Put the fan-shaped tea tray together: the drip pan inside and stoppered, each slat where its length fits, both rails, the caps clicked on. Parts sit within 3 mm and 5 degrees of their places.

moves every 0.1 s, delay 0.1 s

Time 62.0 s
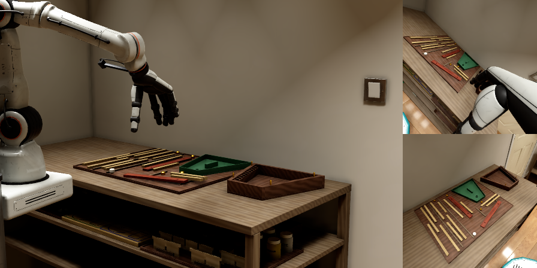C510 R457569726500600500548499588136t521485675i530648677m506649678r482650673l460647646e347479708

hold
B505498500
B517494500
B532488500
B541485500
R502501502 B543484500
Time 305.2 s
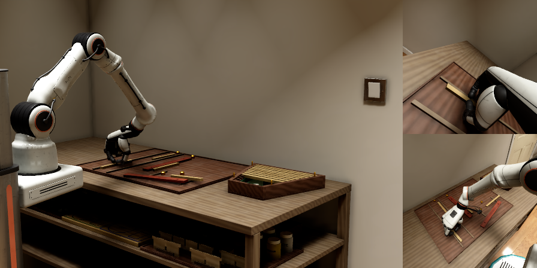C510 R408636868489599510423485562000t524552655i526581657m509562605r486557594l470556584e398507787

Ri501496498r500500496
Ri500496499m500500495r500500496l501501496
Rm500500495r500500496l501501496
Rr500500496
Rm500500496r499501496l500501497
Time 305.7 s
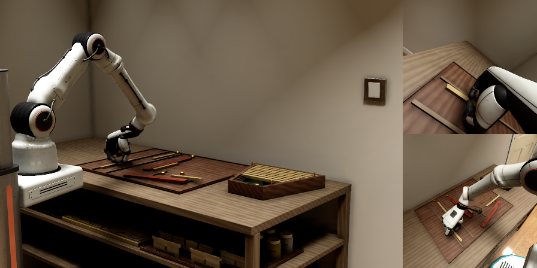C510 R408637868489599509423485562000t525552654i526580656m509561598r486557588l470557579e398507787

Rm500500496r499501496l500501497
hold
Rm500501496r500501496l500501497
hold
hold
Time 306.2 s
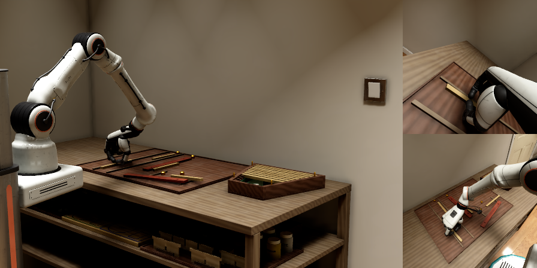C510 R408637868489599509423485562000t525552654i526580656m509561592r486558582l470558574e398507787

R500496499m500502498r499502499l500501499
R501491499
R504482496500501500500i501497499r499502499
R510475492500503500500t499501500r500502499
R514476490500504500500t499501503i500498502m500498517r500497514l501496513
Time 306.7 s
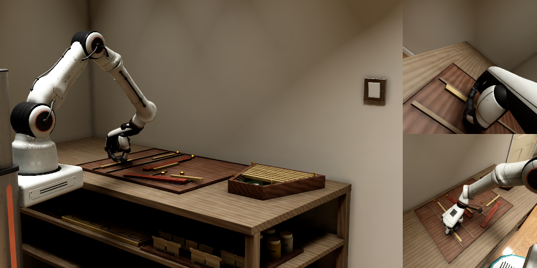C510 R409633868489599509423486563000t525556652i527577655m509564589r485560580l469560572e397505785

R509488493i499498502
Rt500503501i500498501r500498511
Rt500501499l501500502
Rt500503498i501496498m499500498r500501498l501500498
Rt500502499i500497498m500500496r500500496l501500496
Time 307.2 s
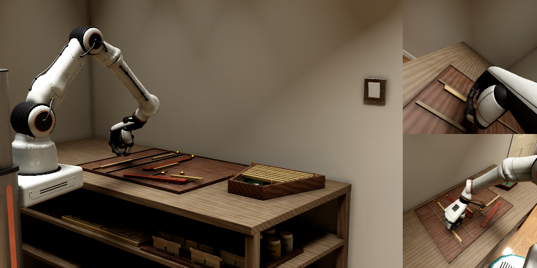C510 R413627865489599510426485565000t525557655i526576657m509562605r486557594l469555585e397502781

Rm500500495r500500496
Rm500500496r500500496l500501497
Rm500500496r500501497l500501497
Rr500501497
hold
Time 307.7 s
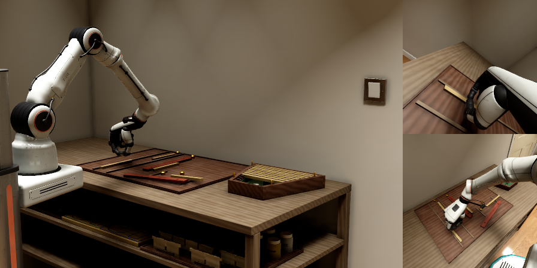C510 R413627865489599510426486565000t524557654i526575657m509562599r486557588l470556580e397502781

R497501501t500499500i500502500m500500502r500500501l501500501
R494505503t500493500i499508500m500499504r500500503l501499503
R490509505500499500500t500490501i499511500m499500507r500499507l500499506
R488511507t500492500m499499505l500498504
R490509506m500500503r500500503l500500503
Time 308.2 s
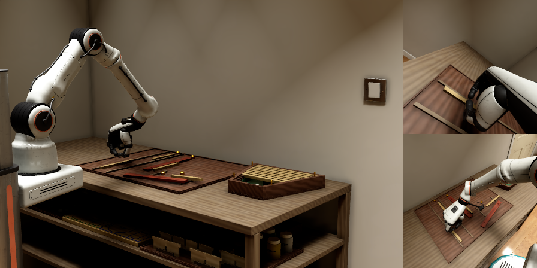C510 R410629867489599509425486565000t524551655i526582657m509561602r486557590l470556582e396503783

R494506503r500500501
R497502500m500501501
hold
hold
hold
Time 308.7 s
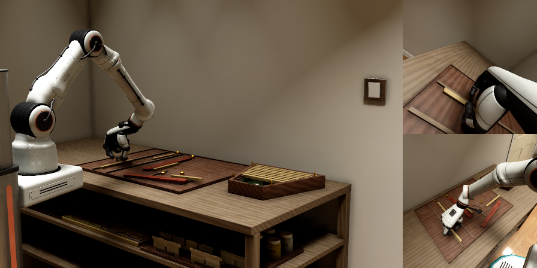C510 R407632869489599509425486565006t524547654i525586657m509562606r486557594l470555585e396504785

hold
R500505499
R500510499501499501500
R500510499
R500506499
hold
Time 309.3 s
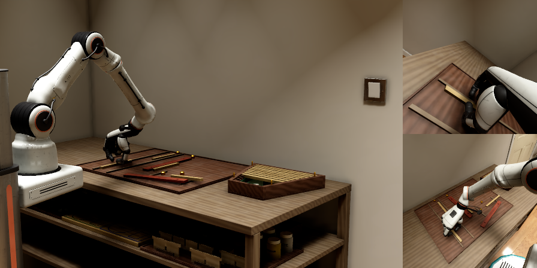C510 R407636869488599510425484564006t524547654i525587657m509562606r486557594l470555585e397506787

hold
hold
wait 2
R500500500t500505500i500495500
hold
R500500499i500495500
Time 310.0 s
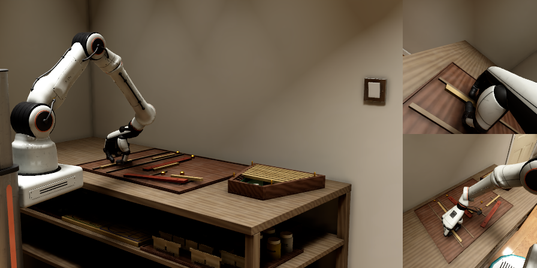C510 R407637869488599510425484564002t524550654i525584657m509562606r486557594l470555585e398507787

Rt500503500i501495500
Rt500498500i501495500
Rt500499500i500499499
R499500499t500502499i500498498m500500498r500500499l500500499
Rt500505497i500497497m500499495r500500496l501500496
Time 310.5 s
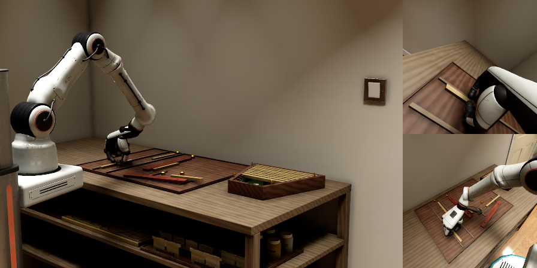C510 R407637869488599510425484564000t524550655i526580657m509562606r486557594l470555585e398507787

Rt501505498i501495498l501501496
Rm500500495r500500496l501501496
Rm500500495r500500496l501501496
Rr500500496
Rm500500496r500501496l500501497
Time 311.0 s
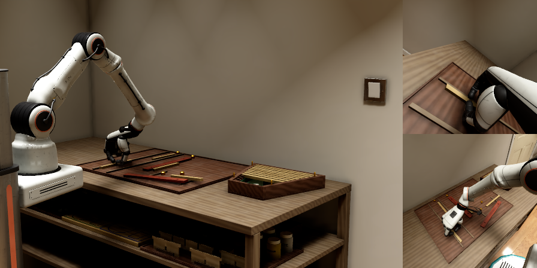C510 R407637869488599510425484564000t524550655i526579656m509561598r486557587l470557579e398507787

Rm500500496r500501496l500501497
hold
Rm500501496r499501496l500501497
hold
hold
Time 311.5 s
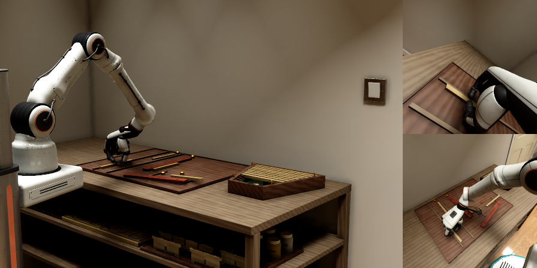C510 R407637869488599510425484564000t524550655i526579656m509562592r486558582l470558574e398507787

R500495499m500502498r500502499l500501498
R501490499
R505482496500502500500t500505498r500502499
R510475492500504500500i500498499r499502499
R520472486500506500500t499498502i499502502m500499504r500500502l501499503
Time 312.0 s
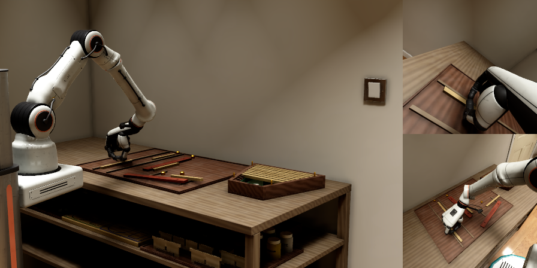C510 R409631868488599510426484565000t525556653i527575655m509564589r486560580l469560572e397504785

R517481489500505500500t500502502i500499502m500498516r500497514l501496513
R507493495
Rt500505500
Rt500501499i500498499
Rt500502499i500497499m500500498r500500498l501500498
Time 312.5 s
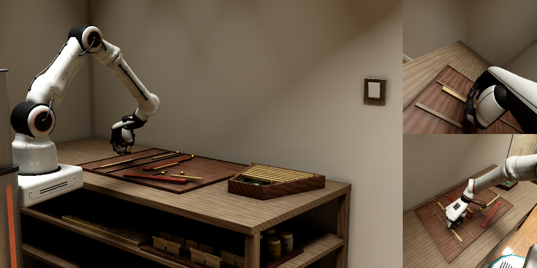C510 R414625865489599511430484569000t525557655i527576657m509562604r486557593l470555584e396500779

Rm500500496r500500496l501500496
Rt500502499i500497499m500500495r500500496
R500499499m500500496r500500496l500501497
Rm500500497r500501497l500501497
Rm500500498r500501497
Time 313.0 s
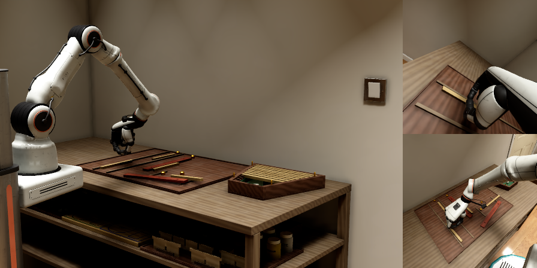C510 R414625865489599511430484569000t524557655i526574657m509562600r486557589l470556581e396500779

R499500500
R496503501500499500500t500499499i500502499m499500501r500500501l500500501
R492507503500498500500t500494500i499508500m500499505r500498504l501499503
R487512506500497500500t500491501i499511500m500498506r500499507l501498504
R486514508500496500500t500493500m500499505l501499504
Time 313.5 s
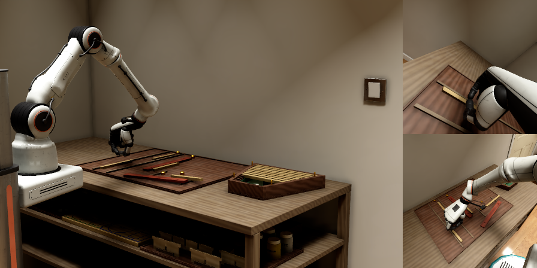C510 R412627865489599511428485568000t524555654i526577656m509562600r486557588l470556580e396501781

R489512506500497499500t500496500m500501503
R494507503l500500502
R498502500l500500501
hold
hold
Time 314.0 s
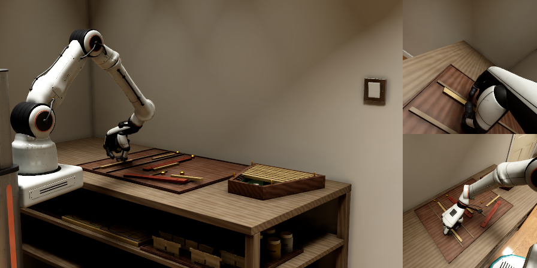C510 R408632868489599510426486565005t524547655i525586657m509562605r486557594l470555584e396504785

hold
hold
R500505499500499501500
R499510499
R499510499
R500505499
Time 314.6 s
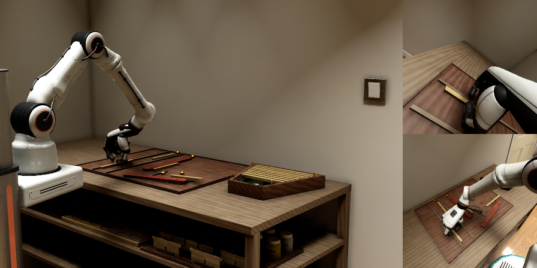C510 R408635868488599510425485565005t524547655i525586657m509562605r486557594l470555584e397505786

R500502499
hold
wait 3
R500500499t500505500i500495500
hold
Rt500505500i500495500
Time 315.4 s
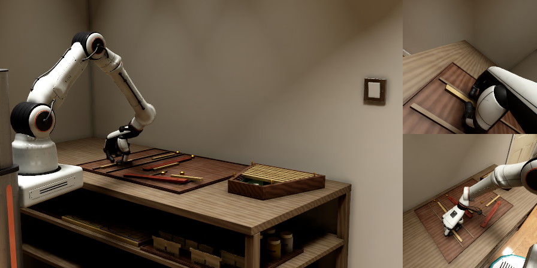C510 R407636868488599510425485565005t524548655i525586657m509562605r486557594l470555584e398506787

Rt500503500i501495500
Rt500499499i500498499m499500500
Rt501501498i501497497m499500498r500500498l500501499
Rt501504497i501495496m500499495r500500496l501500496
Ri501497498r500500496l501501496
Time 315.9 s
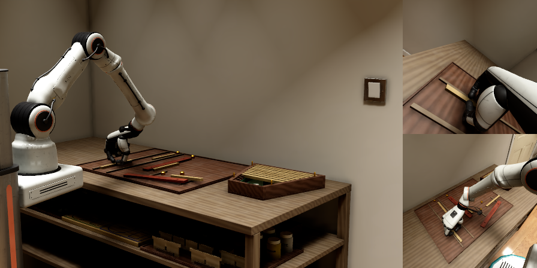C510 R408637868488599510425485565000t524551655i526580657m509562605r486557594l470555584e398506787

Ri500497499m500500495r500500496l501501496
Rm500500495r500500496l501501496
Rr500500496
Rt500503499i500497499m500500496r500501496l500501497
Rm500500496r500501496l500501497
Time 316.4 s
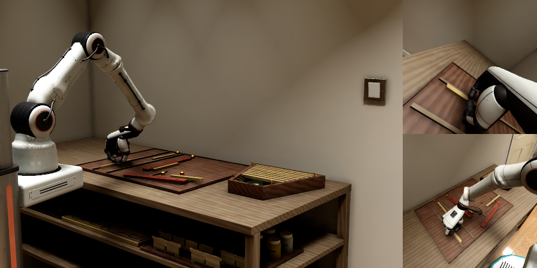C510 R408637868488599510425485565000t525554653i526577655m509561597r486557586l471557578e398506786

R499496499t500502500i500498500m500500496r499501496l500501497
R500490499t500503499m500501496r499501497l500501497
R504482496500501500500i500499500r499502498
R511475492500503500500t500503500i500498500m500502498r500502498l500501498
R515477490500505500500t500501502i500500502m499499515r500499513l501497511
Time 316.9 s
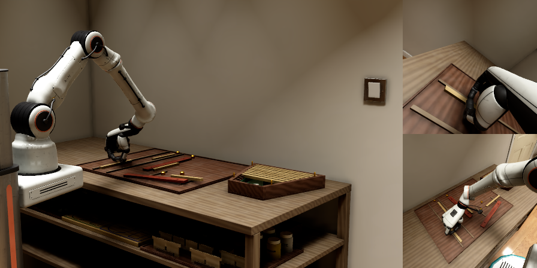C510 R408634868488599510425485565000t525556653i527575655m509562591r486558581l470558573e397504785

R509488493t499503502i500499502
Rt500500501i500501501
R500500500t500502499i500497499m500501502r500500502l500500502
Rt500502498m500501497r500500497l500501498
Rt501505497i501494497m500500495r500500496l501500496
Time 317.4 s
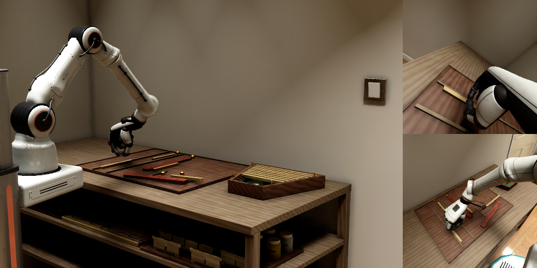C510 R412627865489599510429485568000t525557655i527576657m509561605r486557594l470555584e396501781

Rt500502499i500497499m500500495r500500496l501501496
Rm500500495r500500496l501501496
Rr500501496l500501497
Ri500499499m500501498
hold
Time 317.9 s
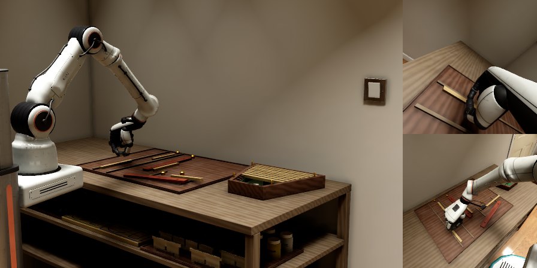C510 R412627865489599510429485568000t524557654i526574657m509562597r486558587l470557578e396501781

hold
R501497500
R503493501t500501499m499500500
R508486503499500498500
R515479507497500497500i501499499
R522473511496500496500
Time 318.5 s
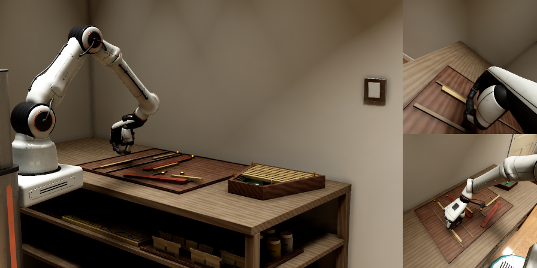C510 R414624866490599510428486568000t524557654i526575656m508562596r486558586l470557578e396500780

R527471514496500495500
R527472514496500495500
R525473513496500495500
R519478509497500496500
R512485505498500498500m501500500
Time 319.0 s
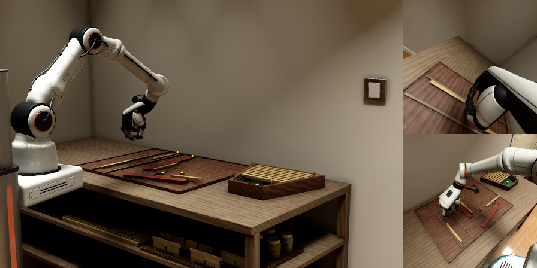C510 R428610873498600502428497569000t524557654i527575656m508562596r486558586l470557578e397502781

R505493502499500499500
R502497500i500498499
hold
Rt500502499
hold
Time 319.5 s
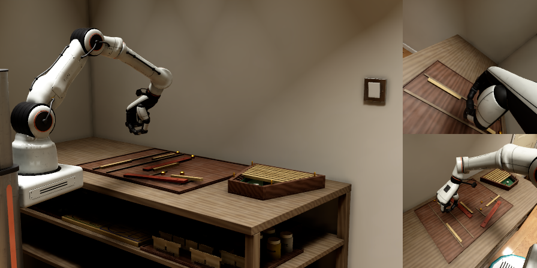C510 R432605874500600500428500569000t524557654i527575656m509562596r486558586l470557578e397503782

hold
R495503498t500502500
R490507497501500501500t500499500i500502500m500500503r500500502l500500502
R482514495502499502500t500494500i499508500m500498505r500499505
R475519493503499503500t500491501i498510500m500500507r500499507l500499502
R469525491504498504500m500499505l500500502
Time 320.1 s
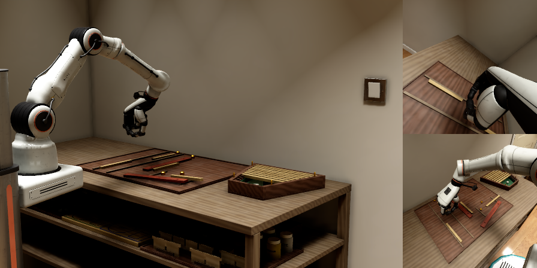C510 R427609873498600501427498569000t524555654i527578656m509562599r486558588l469557579e396502782

R467527490505498504500t500496500m500500503l500500502
R467530490504498504500m500500502l500500502
R471530491504499504500l500500502
R480527494503499504500l500500502
R488523496l501500502
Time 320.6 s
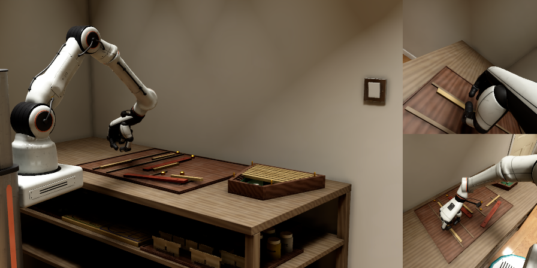C510 R410624869491599509426488566004t524548654i525586656m509561605r486557593l469556582e394501782

R495516497l501499501
R498509498l501499501
R500502499
hold
hold
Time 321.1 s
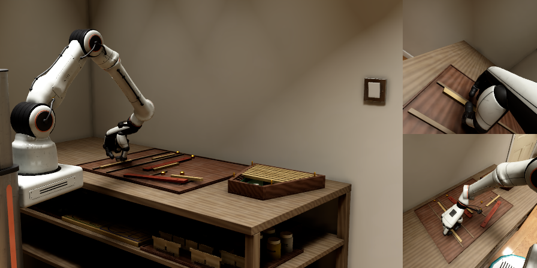C510 R407632869489599509426486565004t524548654i525586656m509561605r486557594l470556584e396504785

hold
hold
R500505499
R500510499
R499510499
R500506499
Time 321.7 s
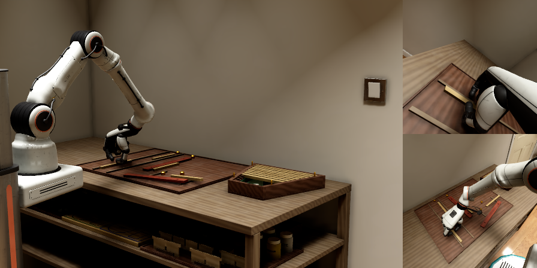C510 R407635869489599509426486565004t524548654i525586656m509561605r486557594l470555584e397505786

R500502499501500500500
hold
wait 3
Rt500505500i500495500
hold
hold
